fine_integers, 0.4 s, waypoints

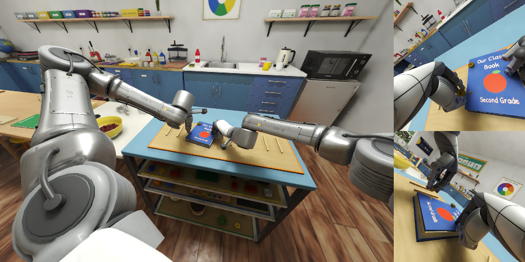R 632 348 40, 23 50 -83, 35 76 55, 0, tips 22 48 87, 18 56 136, 6 47 81, -11 36 72. L 548 456 72, 0 0 -100, -73 -69 0, 15, tips 16 -34 133, 25 -66 135, 6 -66 135, -12 -47 60. Base. Camera 121 56 489, 63 50 -59, 62 -78 0
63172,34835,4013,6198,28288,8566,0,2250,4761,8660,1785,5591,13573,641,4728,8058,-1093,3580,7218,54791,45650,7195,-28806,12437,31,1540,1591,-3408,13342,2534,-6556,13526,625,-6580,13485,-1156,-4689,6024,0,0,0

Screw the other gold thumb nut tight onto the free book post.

63235,34837,3081,6212,28342,8417,0,2282,4764,8646,1879,5144,13437,638,4726,8070,-1094,3573,7217,55267,45492,6949,-28797,12467,47,20,1591,-5558,12593,2388,-5430,13115,593,-5544,13003,-1108,-4625,6035,3,0,-2
